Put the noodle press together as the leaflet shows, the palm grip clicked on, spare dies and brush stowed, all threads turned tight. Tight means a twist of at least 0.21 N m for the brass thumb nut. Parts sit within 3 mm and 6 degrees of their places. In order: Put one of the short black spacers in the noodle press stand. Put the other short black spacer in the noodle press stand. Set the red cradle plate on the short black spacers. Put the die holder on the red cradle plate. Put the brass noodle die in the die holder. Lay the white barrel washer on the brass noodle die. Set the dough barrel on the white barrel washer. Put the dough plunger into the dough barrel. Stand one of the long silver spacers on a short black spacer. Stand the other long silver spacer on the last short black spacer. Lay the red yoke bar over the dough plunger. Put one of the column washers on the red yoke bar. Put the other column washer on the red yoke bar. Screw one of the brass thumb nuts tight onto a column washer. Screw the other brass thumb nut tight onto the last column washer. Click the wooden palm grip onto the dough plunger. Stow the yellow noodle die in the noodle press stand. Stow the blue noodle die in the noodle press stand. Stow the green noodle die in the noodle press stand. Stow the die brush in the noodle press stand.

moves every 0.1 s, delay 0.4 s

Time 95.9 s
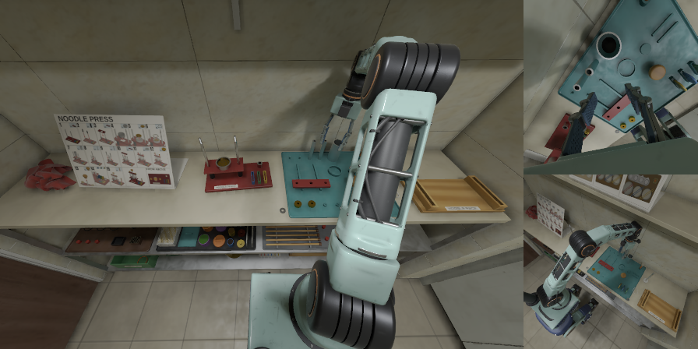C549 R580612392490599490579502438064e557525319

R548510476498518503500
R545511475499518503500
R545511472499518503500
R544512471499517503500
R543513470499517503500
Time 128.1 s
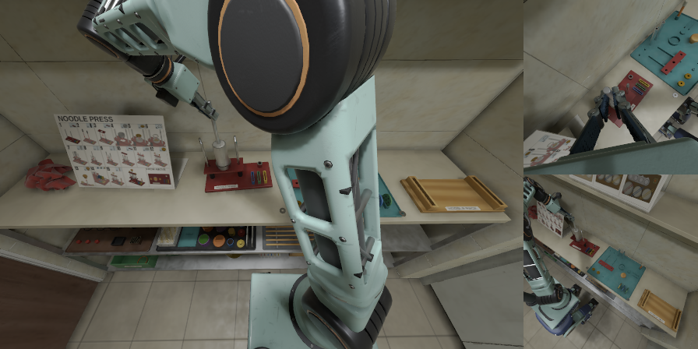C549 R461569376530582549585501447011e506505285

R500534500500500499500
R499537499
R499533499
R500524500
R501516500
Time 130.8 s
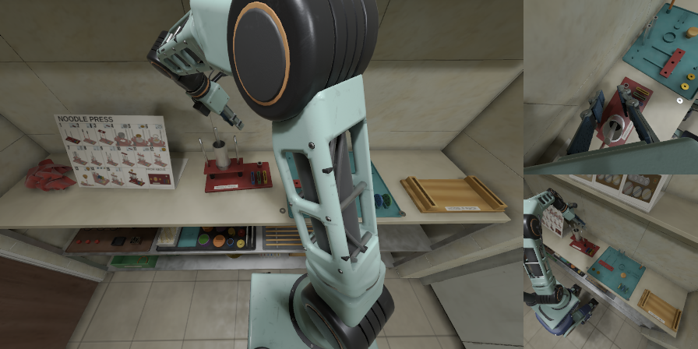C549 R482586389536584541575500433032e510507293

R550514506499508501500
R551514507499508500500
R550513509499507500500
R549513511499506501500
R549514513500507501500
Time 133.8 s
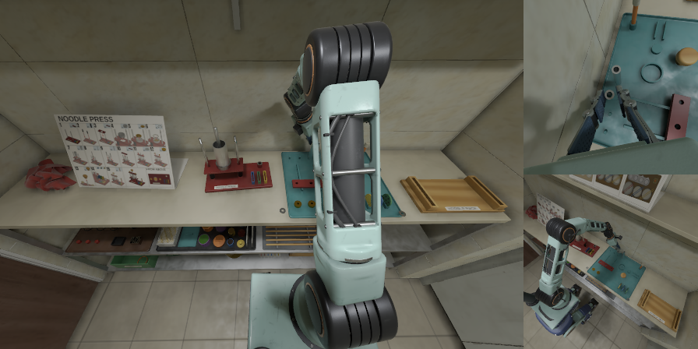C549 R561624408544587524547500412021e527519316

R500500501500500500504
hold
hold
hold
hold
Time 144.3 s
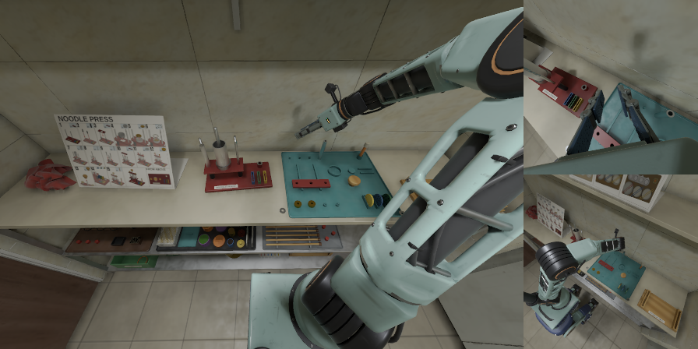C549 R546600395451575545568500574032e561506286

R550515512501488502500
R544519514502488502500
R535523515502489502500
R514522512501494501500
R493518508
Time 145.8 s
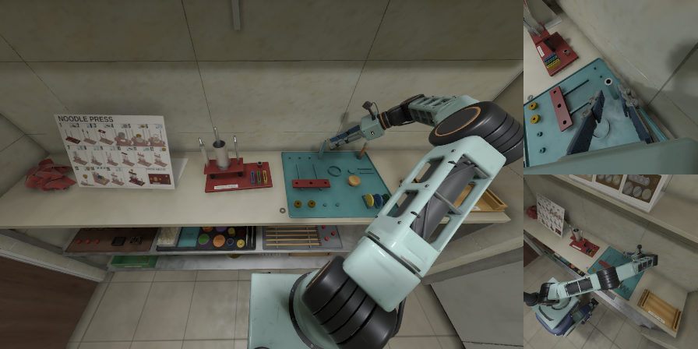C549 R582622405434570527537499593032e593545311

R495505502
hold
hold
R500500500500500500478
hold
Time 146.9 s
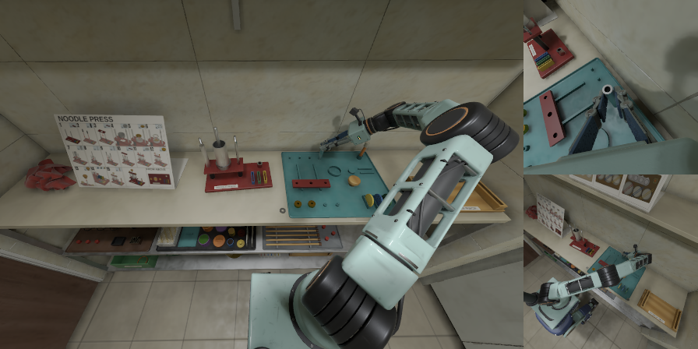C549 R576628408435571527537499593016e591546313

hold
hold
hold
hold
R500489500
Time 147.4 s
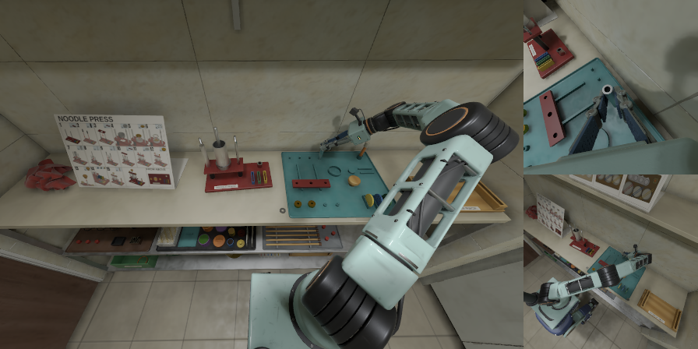C549 R576628408435571527537499593016e591546313

R499478500
R494470499
R485469498500498500500
R471471497500497500500
R459474496500496501500
R454475496500495501500
R453476495499494500500
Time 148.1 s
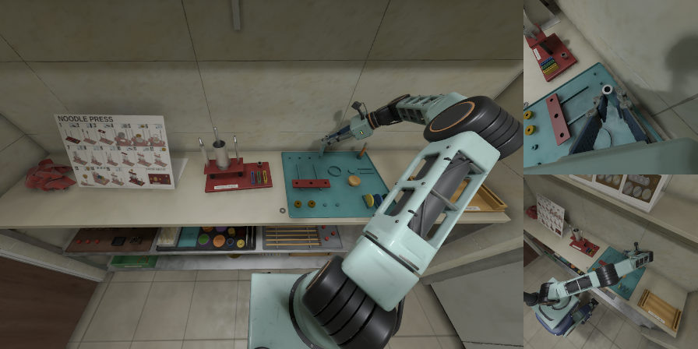C549 R574618407435571527537499593016e588539311

R453476495499495500500
R454476495500495500500
R454476495500495501500
R453476495500495501500
R453476495500495500500
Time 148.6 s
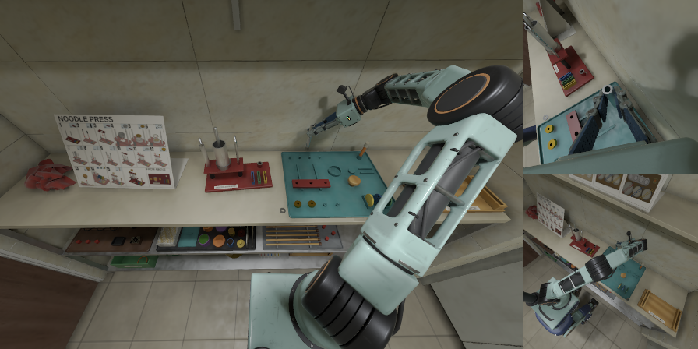C549 R550604406433571521529499596016e578528309

R452476495500495500500
R453476496500495501500
R454476496500495501500
R453476495500495500500
R453477495500495500500
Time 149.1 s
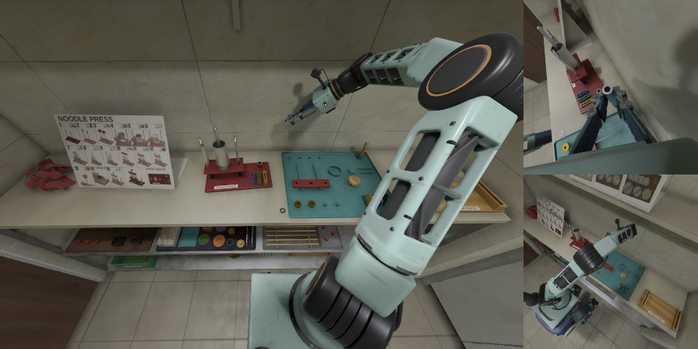C549 R524590403431571515520499598016e567520308

R454476495500496501500
R454476495500496501500
R453476494501495501500
R457478492501495500500
R473485487500497500500
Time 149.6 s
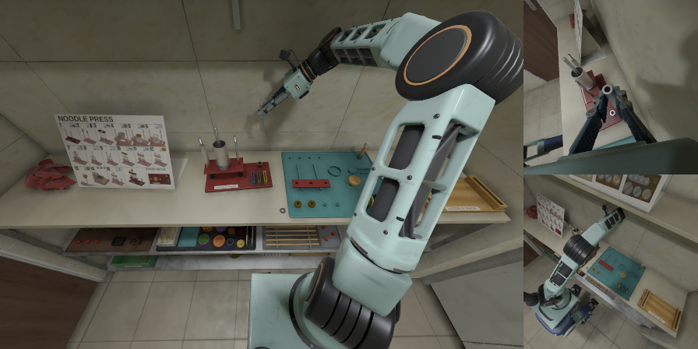C549 R500579401430571509512499599016e559517309

R488492483
R497497489
hold
R500501500
hold
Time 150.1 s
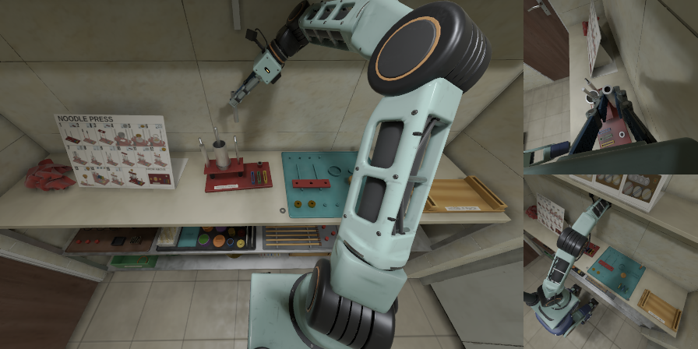C549 R477567396430571503504499600016e550514308

R501500498
R501500492
R502500483
R504500472
R504501466
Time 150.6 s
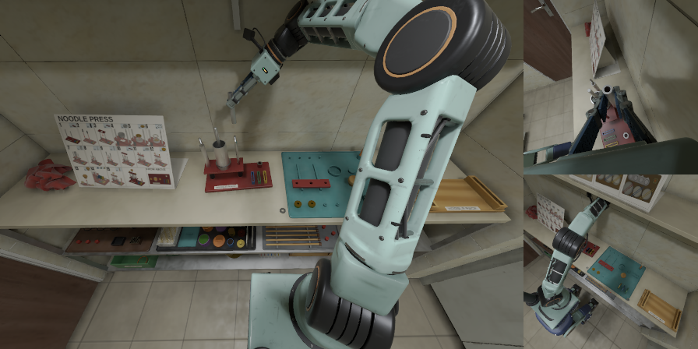C549 R477566394429571503504499600016e549513307

R503504474
R502507487
R500506496
R500502499
hold
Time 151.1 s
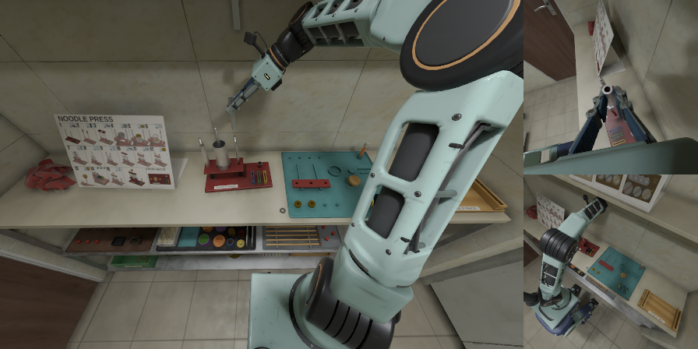C549 R478567381429570504504499600016e549505294

hold
hold
R499502500
R499504500
R500506500
R500505500
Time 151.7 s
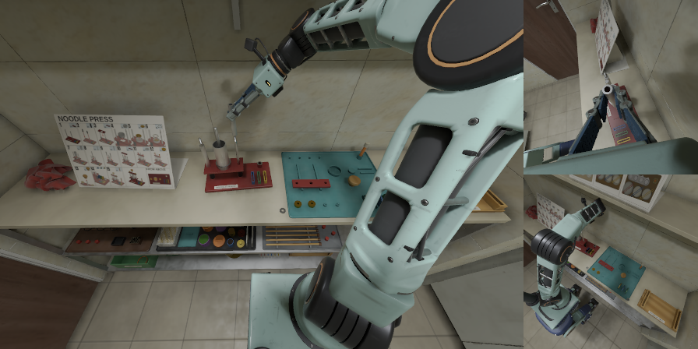C549 R478569379429571503504499600016e549505293

R500505500
R500505500
R500505500
R500505500
R500506500
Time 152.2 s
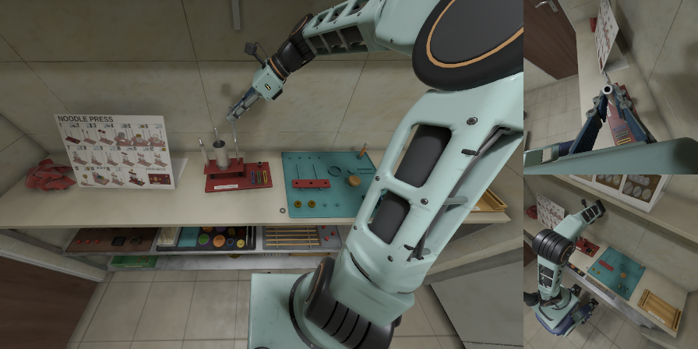C549 R478572379429571503504499600016e549506294

R500506500
R500505500
R500505500
R500505500
R500505500
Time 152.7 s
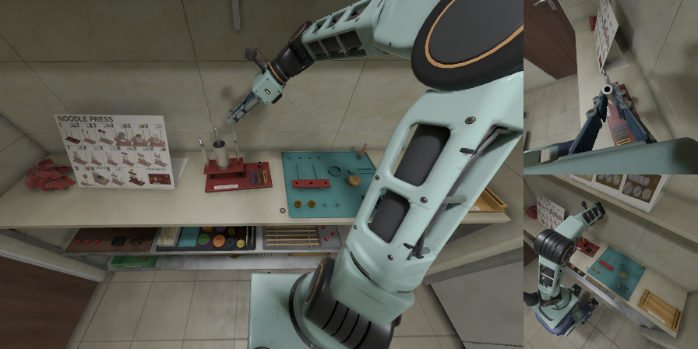C549 R478575379429571503504499600016e550506294

hold
hold
hold
R501511500
R500523500
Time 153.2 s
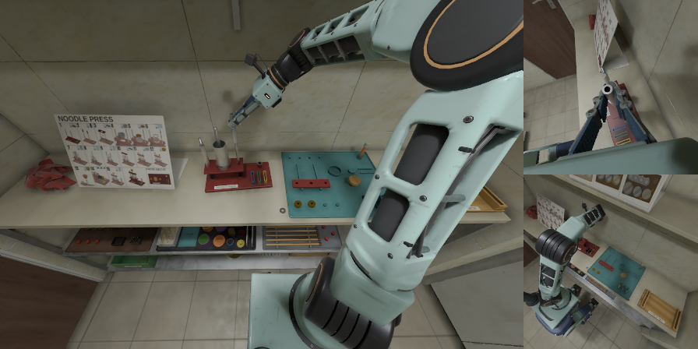C549 R478577379429571503504499600016e550507295

R500531500
R500536500
R500538500
R501537500
R501530500
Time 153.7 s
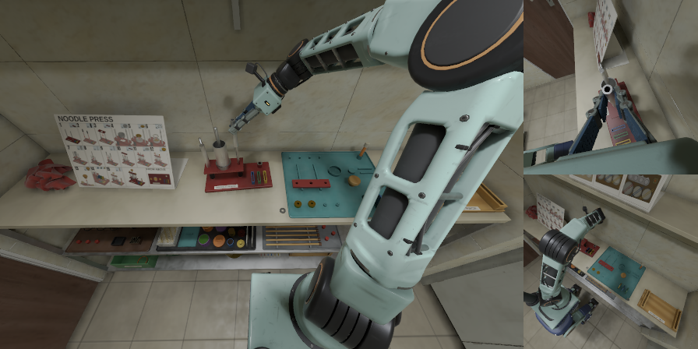C549 R478584379429571503503499600016e551507297

R500521500
R500514500
R500510499
R500505500
R500501500500500500510
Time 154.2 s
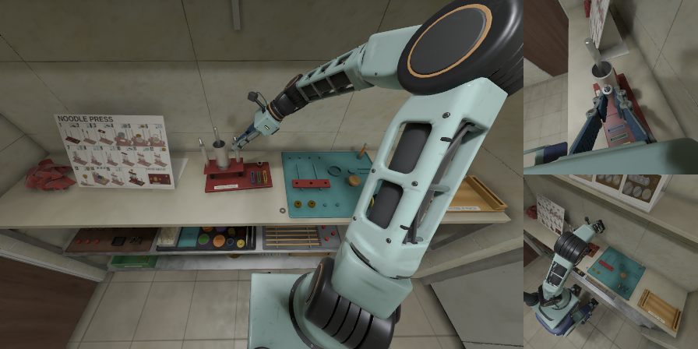C549 R478603379429570503504499600016e555513304

R500500500
hold
hold
hold
hold
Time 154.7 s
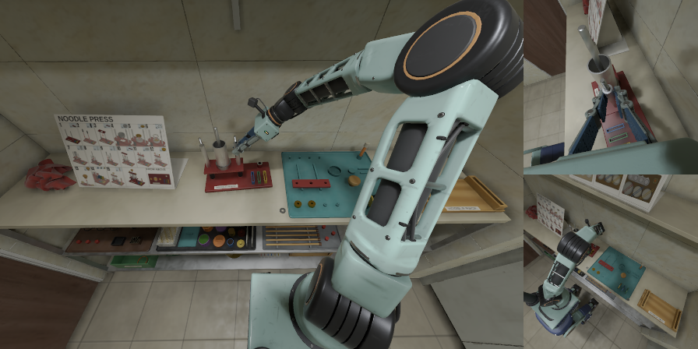C549 R478606380429571503504499600026e556514306

R507490500
R515481500500500500530
R523477499
R529481498499500499500
R539494496
R546510494500499498500
R549518492500499497500
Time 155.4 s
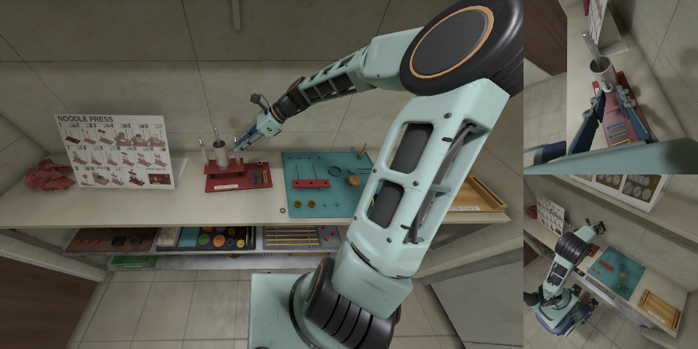C549 R483601379429571503504499600030e557512302

R550519491500499496500
R551519491499499496500
R550519492499499497500
R550519492500499496500
R550519492500499496500
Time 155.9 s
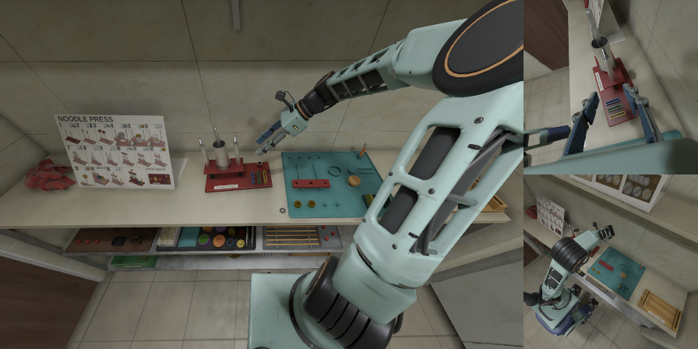C549 R503602376432573503503499600056e561511297

R550518492500499496500
R550519492500499496500
R550519491500500496500
R549520492500500497500
R545524492500499497500
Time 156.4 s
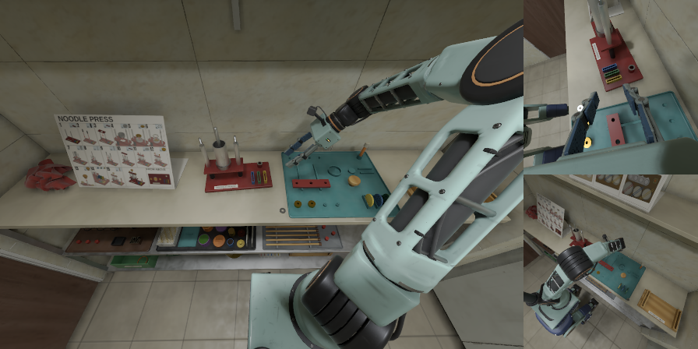C549 R534613371437578502502499600056e572514295

R536529493500499497500
R515527495500500497500
R497521498
R491512500
hold
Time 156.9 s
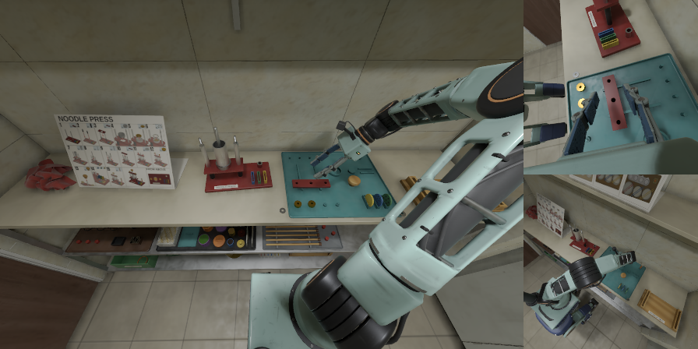C549 R558624366441581501501499600056e580519295

hold
hold
R495506501
R491513502
R490515501499499501500
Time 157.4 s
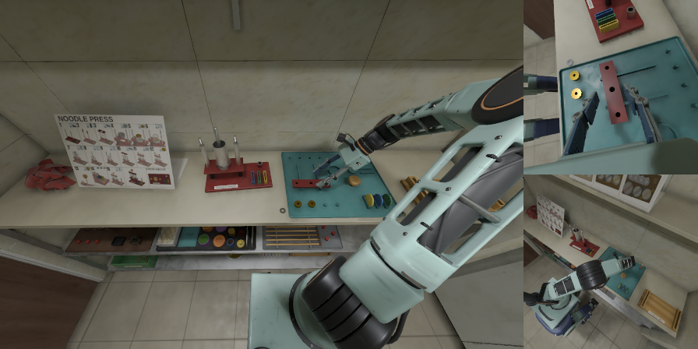C549 R561633365443582501501499600056e583522297

R491514500
R493510500500500500500
R495506500
hold
hold
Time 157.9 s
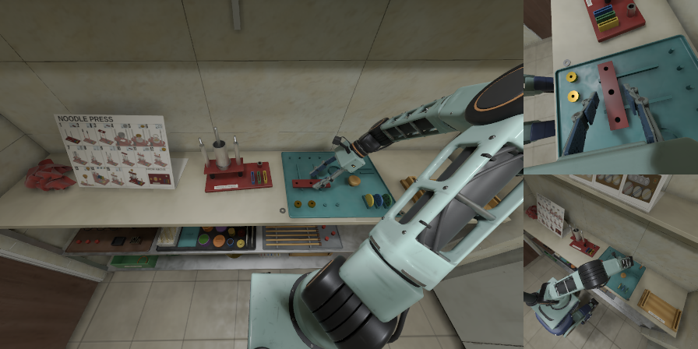C549 R558637365443582500500500600056e584524299

R500500500500500500475
hold
hold
hold
hold
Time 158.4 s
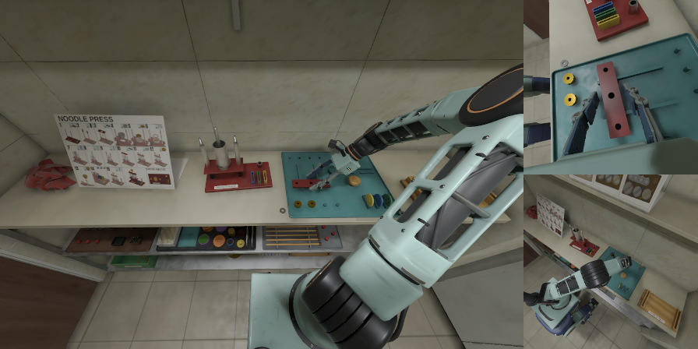C549 R556640366443582500500500600056e584526300

hold
hold
hold
R499490500
R496480500
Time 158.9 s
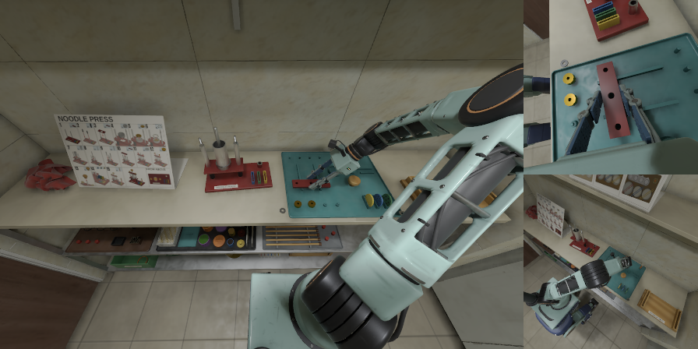C549 R556640366443582500500500600039e584526300

R486475501
R474473502
R463471500500499500500
R457470499
R456470498500498500500
R457470497
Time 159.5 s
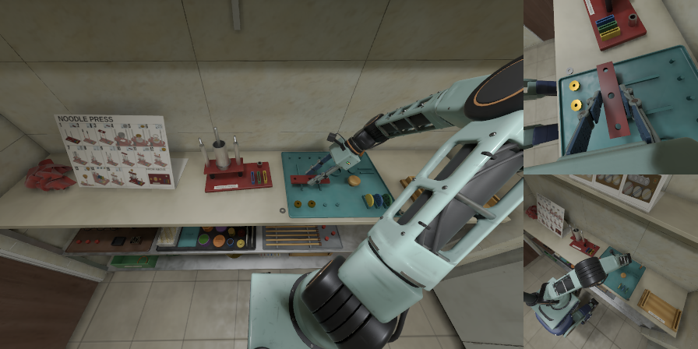C549 R549631366443582500500500600039e578519297

R457470497500498501500
R456470497
R456470497499499501500
R457470497499499501500
R458470498500499501500
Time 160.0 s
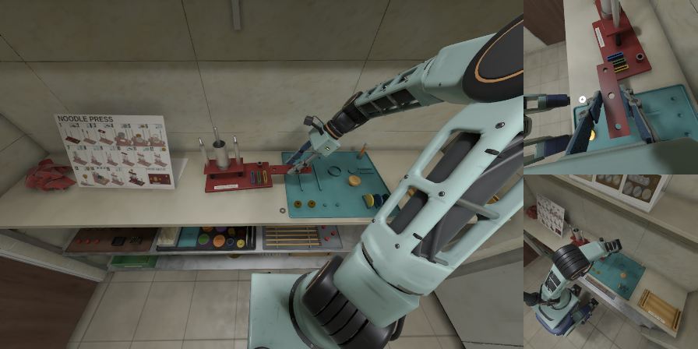C549 R525614365443582499497499600039e564509292

R456469497500498501500
R456470498
R456470499500499501500
R456470501500498501500
R457470503
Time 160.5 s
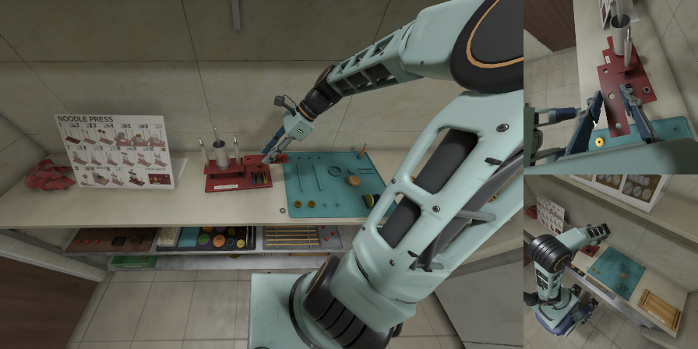C549 R503599364443582498495500600039e554504288

R457471507500499501500
R458472512500499501500
R464478523
R472484531500499501500
R481494527
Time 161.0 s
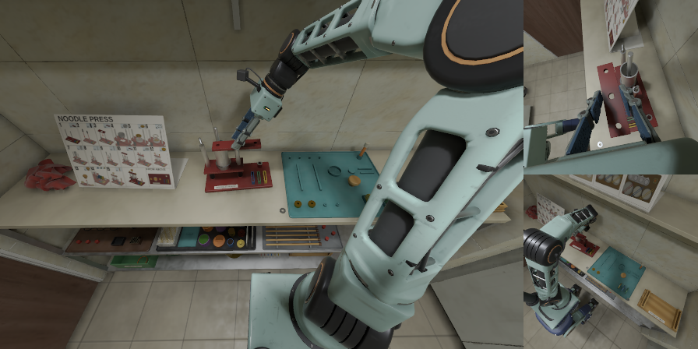C549 R479582365443582496493500600039e545502287

R489501517
R496502507
hold
hold
hold
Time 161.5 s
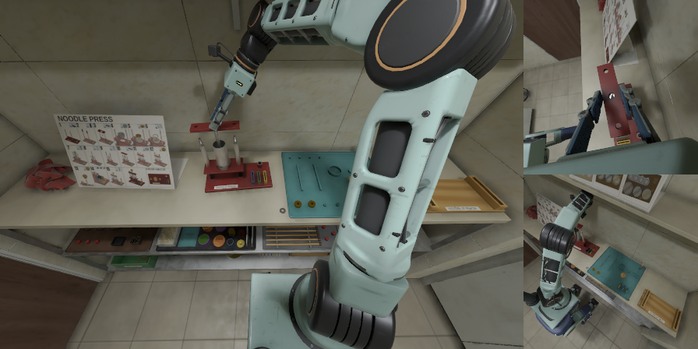C549 R463574377442582494490501600039e542510303

hold
R500501500
R500503499
R501505499
R501505500501500500500
R500504500
R500504500
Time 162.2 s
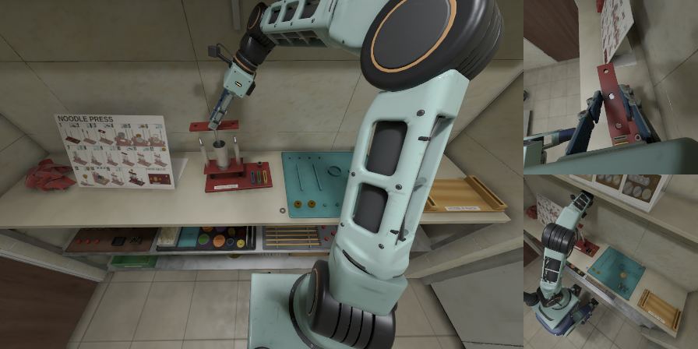C549 R463575378442581495491500600039e542510304

R500505500
R500506500
R500506500
R500505500
R500505500
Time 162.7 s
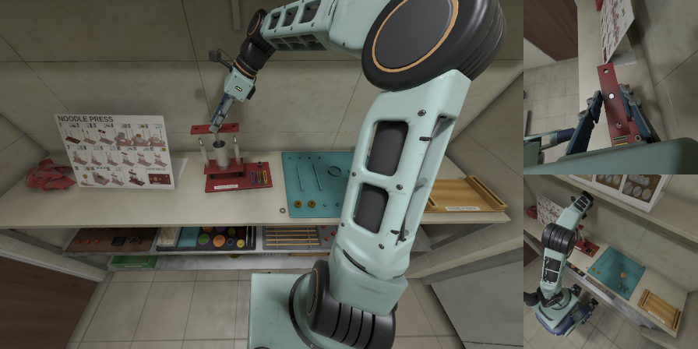C549 R463577378442581495491499600039e542510304

R500505500
R501505499
R501505499
R500505500
R500505501
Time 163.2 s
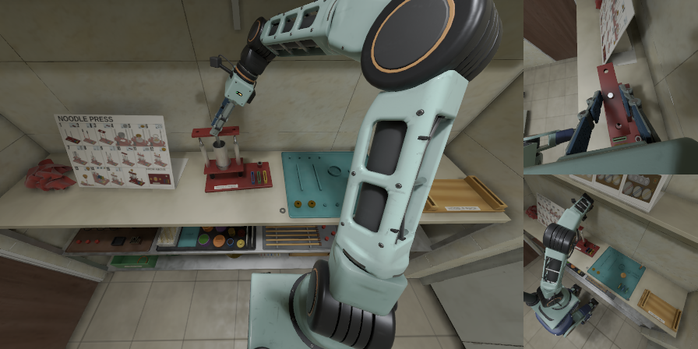C549 R463581378442581495491499600039e543510304

R500505500
R500505499
R500505499
R500505500
R500505501
